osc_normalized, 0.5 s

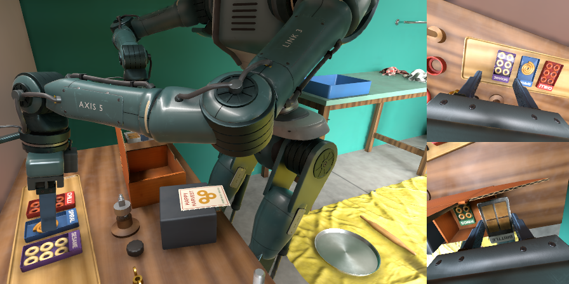R 311 -163 126, 0 -1 -100, -9 -100 1, 57. L 551 90 112, 17 0 -99, -3 -100 -1, 68. Base. Camera 494 568 413, -46 -79 -40, -87 50 0

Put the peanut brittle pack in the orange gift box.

[0.021, 0.278, -0.071, 0.000, 0.003, -0.025, 0.00, 0.100, -0.115, -0.210, 0.000, 0.000, 0.000, -0.24, 0.000, 0.000, 0.000]
